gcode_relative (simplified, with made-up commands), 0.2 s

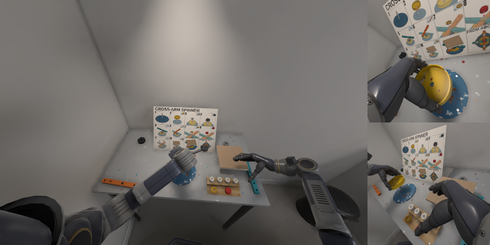R 471 -222 141, -34 73 -59, 91 42 0, 96, tips 15 -12 123, 21 106 124, 4 106 125, -13 107 122, -28 104 102. L 483 84 110, 6 -8 -99, -82 -57 0, 96, tips 15 12 123, 21 -108 123, 4 -107 125, -12 -103 121, -28 -102 104. Base. Camera 117 13 710, 75 12 -65, 16 -99 0

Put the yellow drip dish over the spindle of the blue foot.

T2 G91 G1 X-0.2 Y0.5 Z-10.3 A0.0 B0.0 C0.0 S90.1
